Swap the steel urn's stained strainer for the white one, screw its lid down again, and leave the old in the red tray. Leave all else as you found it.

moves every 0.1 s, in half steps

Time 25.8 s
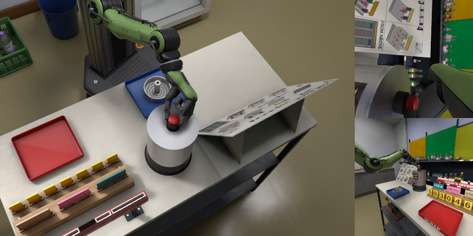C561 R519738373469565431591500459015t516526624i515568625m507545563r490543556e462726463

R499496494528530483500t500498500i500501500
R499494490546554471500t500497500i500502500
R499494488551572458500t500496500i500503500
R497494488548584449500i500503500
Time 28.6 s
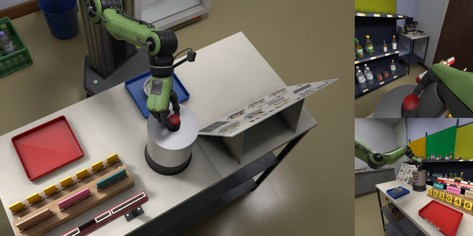C561 R518738372536592483460499408014t516526624i515567626m507544569r490540561e465719457

R513496495518424571500m500500497r500500497
R512498499508410569500
R510500503496404566500i503483495m500500497r500501497
R507502507483402562500
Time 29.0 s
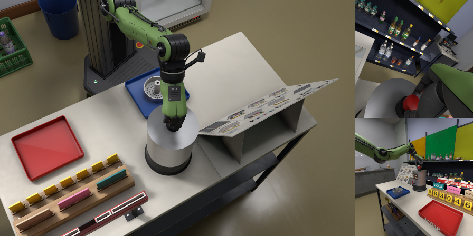C561 R519737372490599497521499402014t516527624i515568626m507544566r490541558e475711453

R507504511473404561500
R505504513461408558500m500501498r500501499
R502506514451412555500
R498508514447428544500
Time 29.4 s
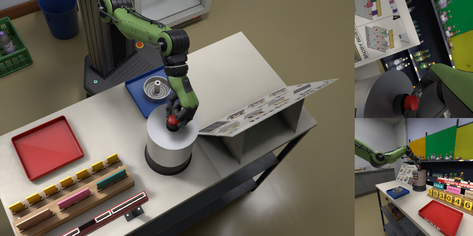C561 R519738372465582455578499438015t516527624i516568626m507544563r490542556e470720459

R497506510452446531500r499501499
R497504506472470517500
R500502502489488507500
hold
